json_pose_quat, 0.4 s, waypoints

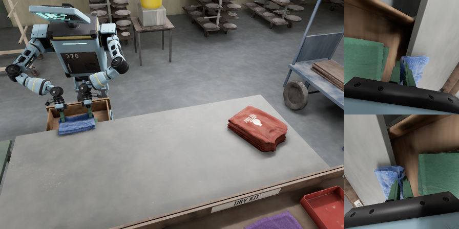R 530 -107 831, 54 10 -84, -83 -14 -55, 9. L 501 81 829, 54 9 -84, 83 13 54, 9. Base. Camera 1869 479 2004, -74 11 -66, 13 99 3
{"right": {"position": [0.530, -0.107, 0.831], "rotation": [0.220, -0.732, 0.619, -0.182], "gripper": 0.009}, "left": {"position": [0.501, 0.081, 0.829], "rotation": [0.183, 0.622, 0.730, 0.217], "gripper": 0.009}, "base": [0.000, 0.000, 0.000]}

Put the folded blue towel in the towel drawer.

{"right": {"position": [0.472, -0.116, 0.757], "rotation": [0.221, -0.731, 0.619, -0.182], "gripper": 0.005}, "left": {"position": [0.444, 0.073, 0.755], "rotation": [0.183, 0.622, 0.729, 0.218], "gripper": 0.005}}
